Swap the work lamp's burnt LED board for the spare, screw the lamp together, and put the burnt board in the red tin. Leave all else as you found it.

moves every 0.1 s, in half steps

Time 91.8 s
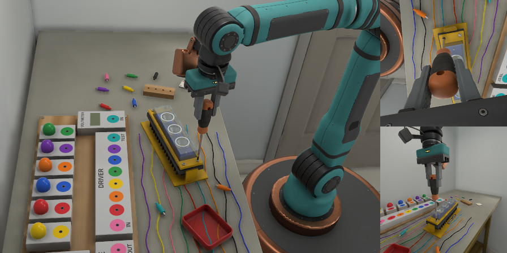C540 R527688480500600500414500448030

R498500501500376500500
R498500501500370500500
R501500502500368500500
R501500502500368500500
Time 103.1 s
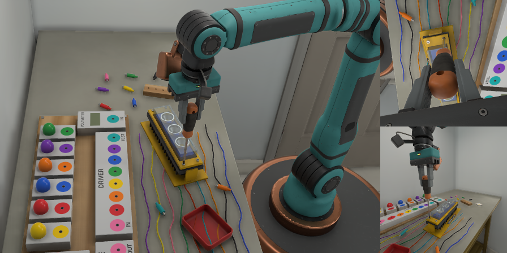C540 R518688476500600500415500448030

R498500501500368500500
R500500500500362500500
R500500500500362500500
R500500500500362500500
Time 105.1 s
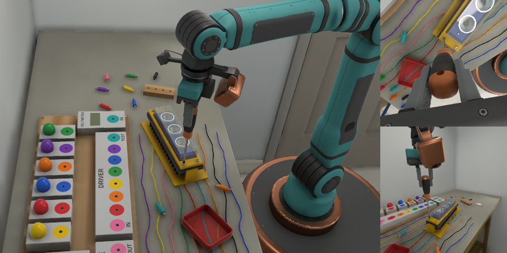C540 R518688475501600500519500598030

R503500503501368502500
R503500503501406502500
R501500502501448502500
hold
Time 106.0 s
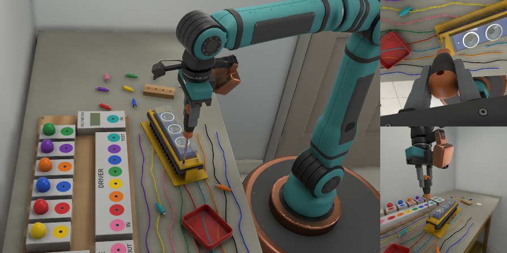C540 R519688475501600500472500596030

R501484502500574500500
R503488500498606501500
R501494502498630501500
R500498500500640500500
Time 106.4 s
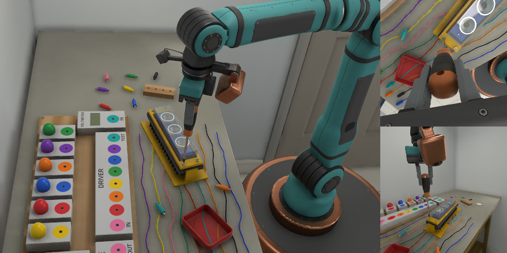C540 R518686475500600500532500595030

R498498501500642500500
R498498501500642500500
R500498503498642501500
R501498502498642501500
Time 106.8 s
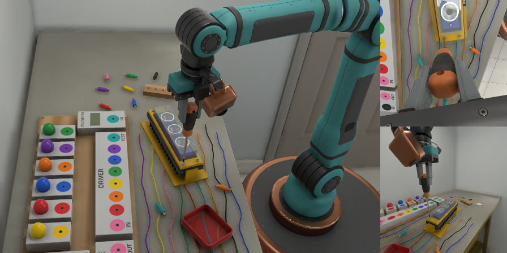C540 R518687475500600500591500541030

R501498502500642500500
R500498503500642500500
R500498503500644500500
R501496504498644501500
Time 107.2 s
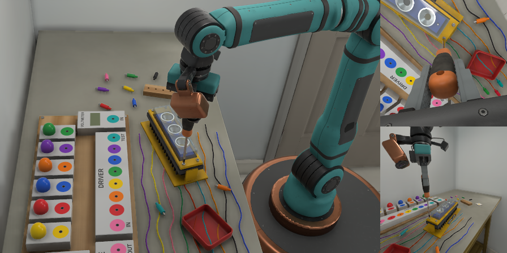C540 R518687475500600500591500459030

R501496504498642501500
R501496504500642500500
R501498504500642500500
R503498503500642500500
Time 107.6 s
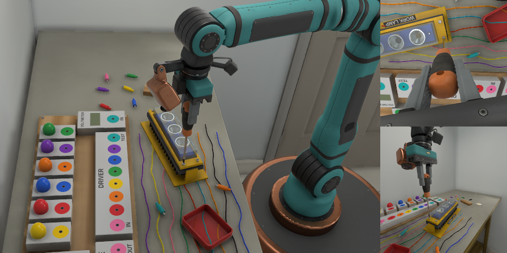C540 R517687476500600500532500405030

R504498505501642502500
R505498503500642500500
R505498503500644500500
R504498502500644500500
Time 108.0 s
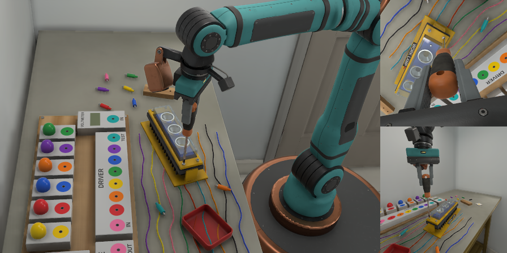C540 R518687476500600500460500408030

R504496502500644500500
R504498502500636500500
R504504502500602500500
R503508500
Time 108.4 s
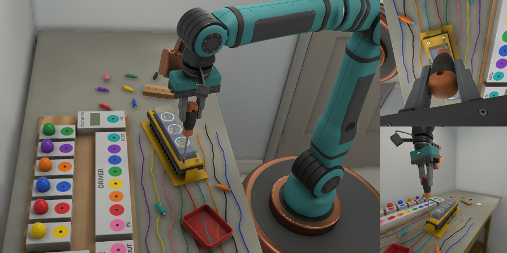C540 R518687476500600500407499463030

R501508502502484499500
R498504501500424500500
R498500501500384500500
R498500501500368500500
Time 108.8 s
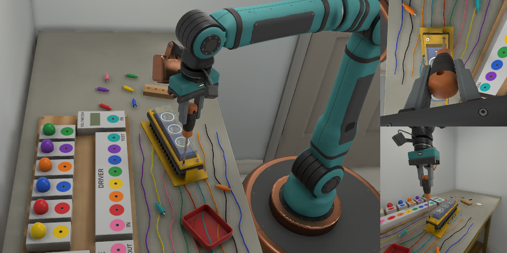C540 R518688476500600500426500433030

R500500500500362500500
R501500502500362500500
R501500502500362500500
R501500502500362500500
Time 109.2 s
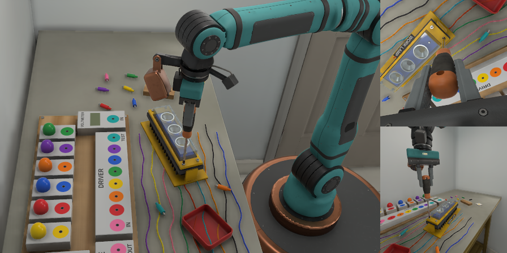C540 R518688476500600500496500400030

R500500500500362500500
R500500500500362500500
R501500502500362500500
R503500500500360500500
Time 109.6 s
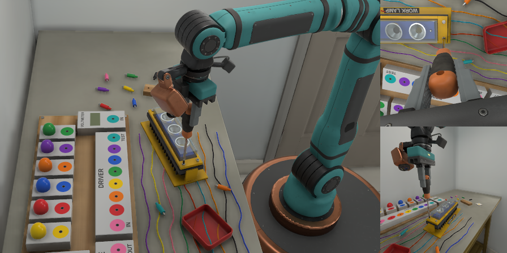C540 R518688475500600500569500427030

R503500500500360500500
R503500500500362500500
R503500500500362500500
R501500502500362500500
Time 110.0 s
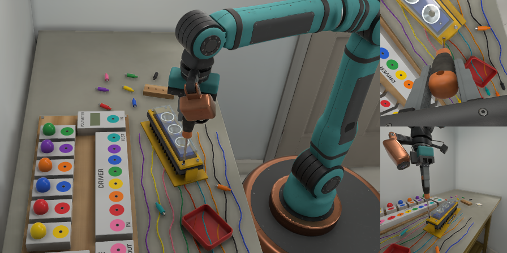C540 R518688475500600500600500499030

R503500500500362500500
R501500502500362500500
R504500502501362502500
R504500502501362502500
